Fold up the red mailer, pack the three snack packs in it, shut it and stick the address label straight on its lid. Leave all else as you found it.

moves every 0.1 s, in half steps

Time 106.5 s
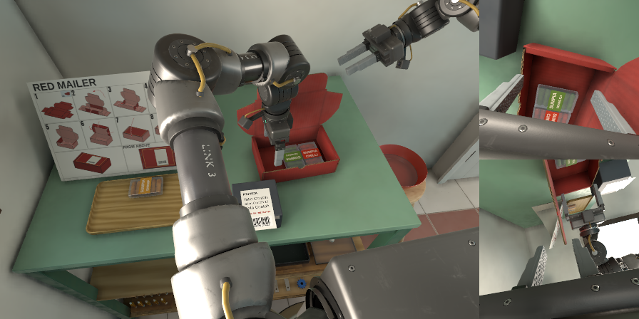C552 R564609409413545481519496402040e650582364 L514653376500600501481500598103e475563337

L372486460500510500500
L370490462500520500500e395482448
L370496466499538502500e405478443
L368500472497556501500
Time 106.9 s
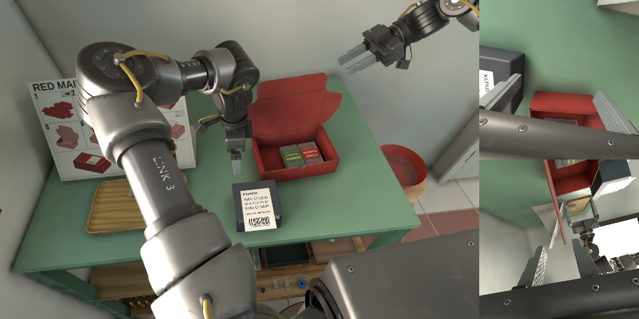C552 R564609409413545481519496402040e650582364 L491651370500600501495499600110e453559327

L367504476498572499500
L369506478500582500500
L364506479500588500500
L366508479500588500500e437508445
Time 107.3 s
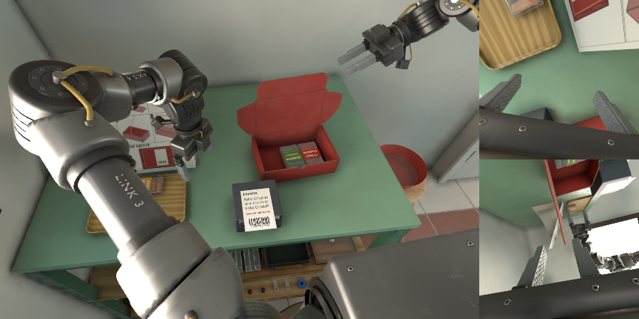C552 R564609409413545481519496402040e650582364 L461653364501600500554500584110e438558315

L368508480500588500500e441516446
L366508479501588503500e445520447
L368508480501588503500e452524452
L374508480499584502500e464522462
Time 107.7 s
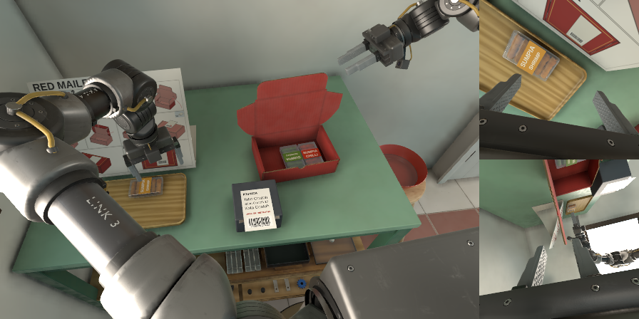C552 R564609409413545481519496402040e650582364 L434654360500600500592500539110e426562305

L400506484500568500500
L431502491500546500500
L466500496502524501500
hold
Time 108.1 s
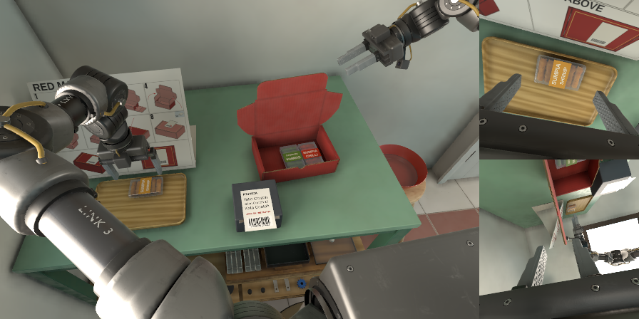C552 R564609409413545481519496402040e650582364 L422655358501600500599499511110e423563301

hold
L502498501499500502500
hold
L500500500
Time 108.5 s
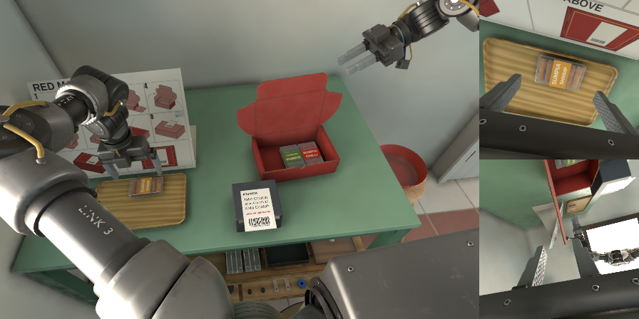C552 R564609409413545481519496402040e650582364 L422655358500600500599500511110e423563301

L500512500
L501534498e495528503
L503556499e492548504
L501570498e494554506
